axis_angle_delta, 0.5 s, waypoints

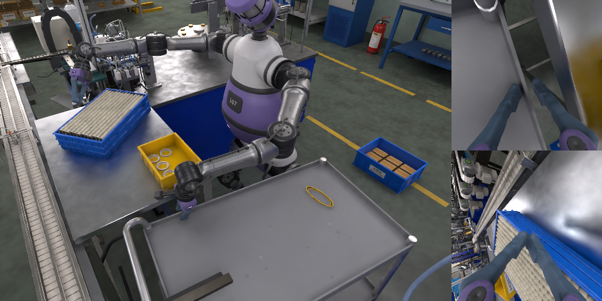R 783 -263 1048, 49 53 -70, -53 -46 -72, 0. L 640 369 871, 7 -24 -97, -15 -96 23, 22. Camera 885 1002 1699, -43 -64 -64, -83 56 0

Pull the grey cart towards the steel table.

right position: 0.0 0.0 0.0
left position: 0.0 0.2 0.1; rotation: 0.28 0.00 0.96 0.6; gripper: 0.0
